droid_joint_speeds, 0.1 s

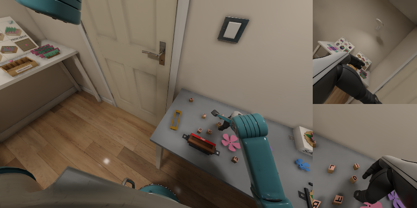R joints 20 16 -21 120 -9 -98 59, 486 -217 79, 12 12 -98, 81 -58 3, 23, tips 15 20 124, 15 73 126, 6 43 74. L joints -3 147 32 134 -115 106 28, 451 368 542, 93 35 -10, 35 -94 0, 96, tips 15 12 123, 21 -106 124, 4 -106 125. Torso joints 310. Base. Camera 141 20 561, 62 17 -77, 26 -96 0

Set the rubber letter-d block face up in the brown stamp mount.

[-0.44, -0.25, 0.28, 0.17, -0.36, 0.41, 0.81, 0.76, 0.000, 0.000, 0.000, 0.000, 0.000, 0.000, 0.000, 0.000, 0.000, 0.00, 0.00, 0.00, 0.00, 0.00, 0.00, 0.00, 0.00, 0.000, 0.000, 0.000, 0.000, 0.000, 0.000, 0.000, 0.000, 0.000, 0.000, 0.000, 0.000, 0.00]
